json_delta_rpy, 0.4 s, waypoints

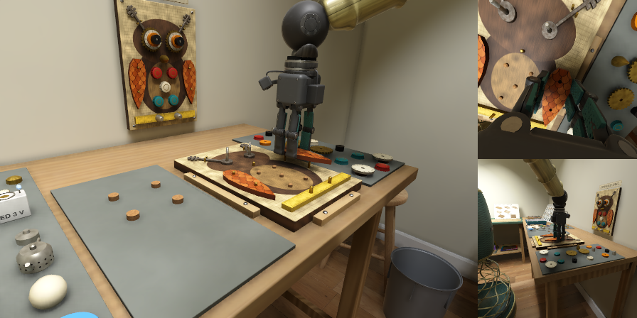R 626 -267 840, 0 0 -100, 10 -100 0, 42. Camera 288 202 1008, 69 -64 -34, -67 -74 3

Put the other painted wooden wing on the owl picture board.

{"arm": {"position": {"x": -0.1, "y": 0.7, "z": -13.0}, "grip": 0.26}}
